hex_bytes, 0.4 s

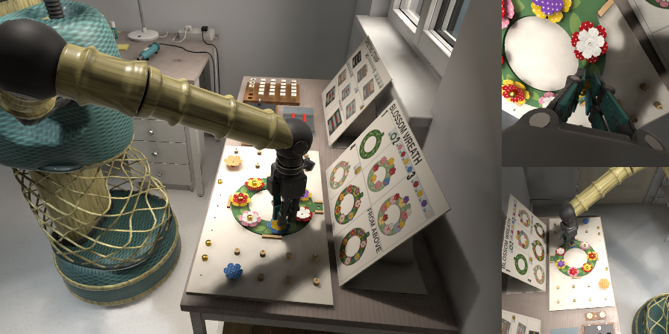R 89 636 621, 0 100 0, 41 0 -91, 12. Camera 694, 0 61 79, 100 0 0

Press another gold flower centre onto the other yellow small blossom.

81081182D800800800EC6
